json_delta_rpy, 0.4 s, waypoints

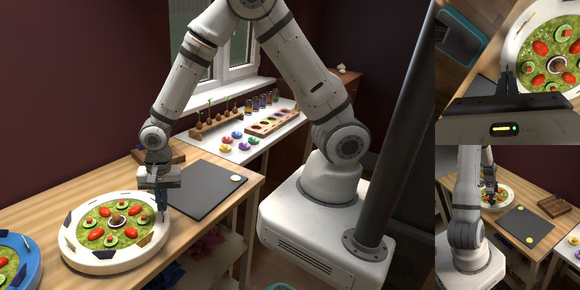R 403 304 894, -1 0 -100, 70 72 -1, 2. Base. Camera -101 689 1406, 56 -69 -45, -77 -64 3

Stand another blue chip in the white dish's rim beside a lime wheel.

{"arm": {"position": {"x": 0.2, "y": 0.4, "z": -6.9}, "grip": 0.05}, "base": {"forward": 0.1, "left": 0.1, "turn_left": 0.0}}
